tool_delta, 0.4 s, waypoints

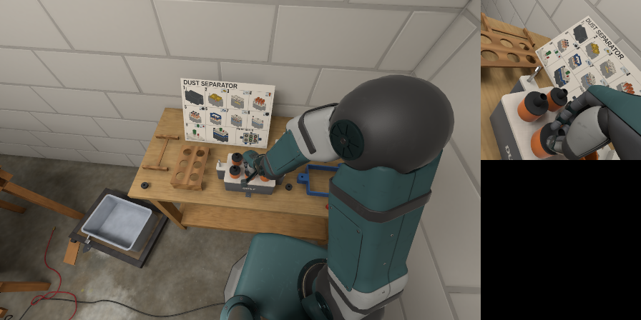R 37 685 376, 0 100 0, -36 0 93, 9, tips 15 35 124, 21 57 125, 4 60 125. Base. Head 21 58. Camera 825, 0 85 53, 100 0 0

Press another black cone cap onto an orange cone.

R500500499500500500508t500495500i500505500m500505500 B500500500
